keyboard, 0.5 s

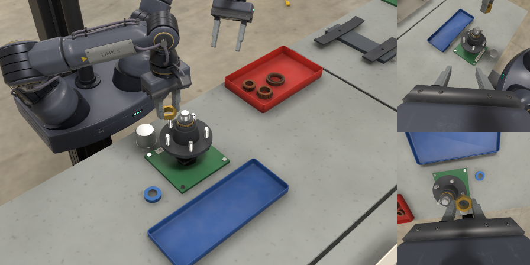R -82 752 838, 0 100 -1, -80 -1 -60, 36. L 71 724 1077, -19 77 -61, -95 0 30, 58. Base. Camera 994, -1 70 71, 100 1 0

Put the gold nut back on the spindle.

R> d37 f25 w45 q17 x35
